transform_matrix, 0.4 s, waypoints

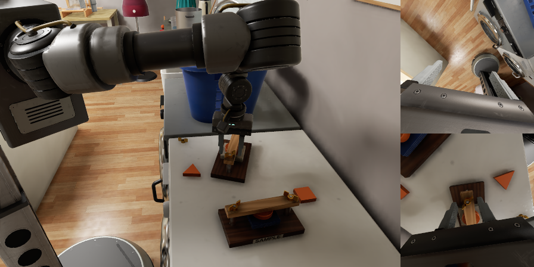R 458 -363 953, 0 0 -100, -61 80 0, 46. L 445 480 1266, 0 0 -100, 0 -100 0, 110. Base. Camera -47 -789 1450, 56 62 -55, 74 -67 -1
right matrix: -0.796 -0.606 -0.001 0.458 -0.606 0.796 -0.004 -0.363 0.003 -0.003 -1.000 0.953; gripper: 0.046
left matrix: 1.000 0.000 0.000 0.445 0.000 -1.000 0.000 0.480 0.000 0.000 -1.000 1.266; gripper: 0.110
base: 0.000 0.000 0.000

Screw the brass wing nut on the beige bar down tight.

right matrix: 0.094 -0.996 0.000 0.457 -0.996 -0.094 -0.004 -0.363 0.004 0.000 -1.000 0.952
